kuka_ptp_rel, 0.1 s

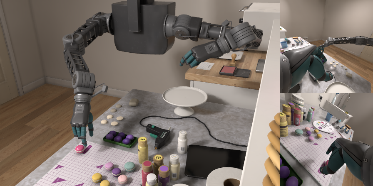R joints 82 -1 -94 45 -114 48 -137, 716 77 62, -1 9 -100, 97 25 1, 33, tips 15 14 124, 15 80 125, 6 44 74, -10 40 66. L joints -32 81 46 104 140 -78 -12, 404 372 294, -31 -62 -72, -83 55 -12, 32, tips 15 -14 124, 15 -79 126, 6 -44 74, -10 -40 66. Torso joints 394. Base. Camera 1382 613 637, -82 -38 -43, -41 91 -3

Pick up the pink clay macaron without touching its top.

R: PTP_REL {A1 -0.12, A2 0.15, A3 0.42, A4 -1.25, A5 0.88, A6 -0.34, A7 -1.87}
R: GRIP(33.2)
L: GRIP(31.9)
